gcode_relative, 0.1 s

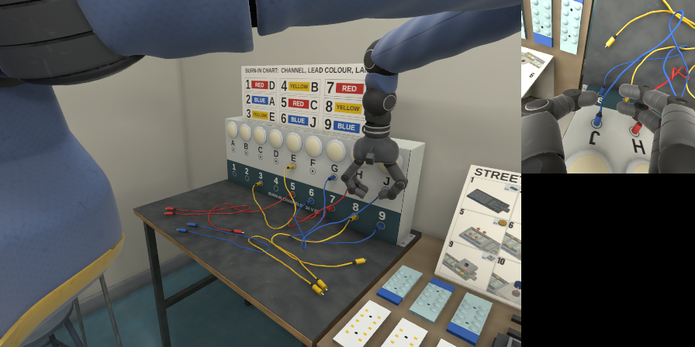R 683 -537 174, 12 -4 -99, 24 97 -1, 30, tips 0 -27 158, 15 26 160, -15 25 160. Base. Camera -148 -495 511, 89 31 -33, 32 -95 -1

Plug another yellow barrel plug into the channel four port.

G91 G1 X-10.7 Y5.6 Z-0.9 A0.0 B-0.2 C10.0 S30.1
